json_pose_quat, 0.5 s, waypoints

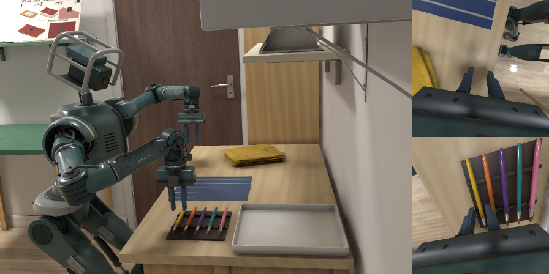R 437 -326 65, 0 0 -100, 100 1 0, 23. L 356 270 116, -1 -26 -96, -100 1 0, 30. Base. Camera 775 -1588 591, -18 95 -24, 98 17 -6
{"right": {"position": [0.437, -0.326, 0.065], "rotation": [0.002, 0.704, 0.710, 0.001], "gripper": 0.023}, "left": {"position": [0.356, 0.270, 0.116], "rotation": [0.096, 0.699, -0.703, 0.092], "gripper": 0.030}, "base": [0.000, 0.000, 0.000]}

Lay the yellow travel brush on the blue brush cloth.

{"right": {"position": [0.436, -0.326, 0.058], "rotation": [0.002, 0.706, 0.708, 0.002]}, "left": {"position": [0.356, 0.271, 0.109], "rotation": [0.097, 0.701, -0.700, 0.093]}}
